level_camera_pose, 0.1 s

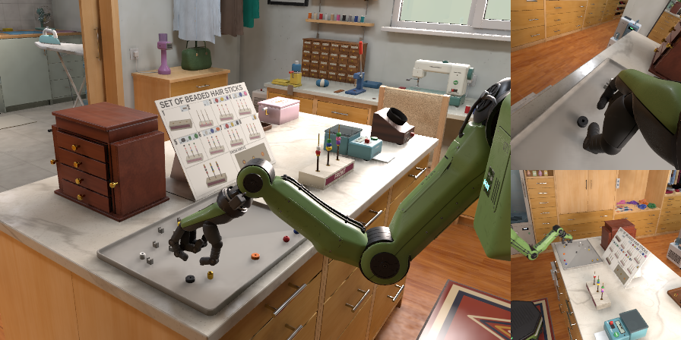R -104 517 795, -8 97 -24, -93 1 36, 15, tips 18 26 107, 17 68 108, 7 43 74, -10 40 66. Base. Camera 551, 1 36 93, 100 -4 0
R474629449492597476407501536015t500500500i500500500m500500500r500500500 B500500500

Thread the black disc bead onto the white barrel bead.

R474630448491597476406500535015i501500500
